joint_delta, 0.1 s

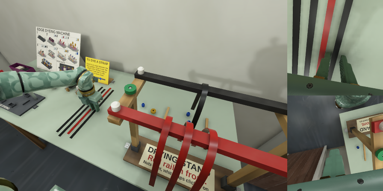R joints 145 70 -99 128 -108 136 11, 325 -299 1161, 1 -1 -100, 1 100 -1, 0. L joints 81 66 -94 87 -120 82 -2, 479 442 814, 0 0 -100, -1 -100 0, 22. Torso joints 299. Base. Head 22 43. Camera 159 31 1339, 67 27 -69, 37 -93 0

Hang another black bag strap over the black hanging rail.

R499499500499500499500500 L494496501493503492499500 B500500500
